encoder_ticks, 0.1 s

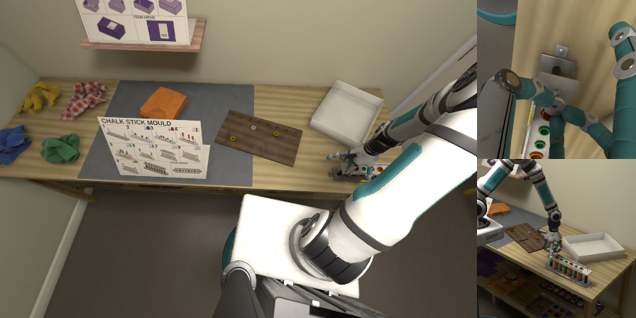R joints 29 33 121 0 26 1, 442 -211 116, 0 0 -100, 87 -50 0, 17, tips 0 -17 133, 89 -29 145, 9 12 132, -10 15 133, -98 -32 142. Torso joints 770. Base. Head 12 64. Camera 3 198 895, 43 9 -90, 21 -98 0
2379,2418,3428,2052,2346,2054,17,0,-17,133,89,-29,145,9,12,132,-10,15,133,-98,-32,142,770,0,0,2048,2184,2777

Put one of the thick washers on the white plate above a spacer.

2378,2417,3429,2050,2345,2059,2,0,-11,129,89,-29,145,6,10,130,-7,7,128,-100,-33,139,770,0,0,2048,2183,2777
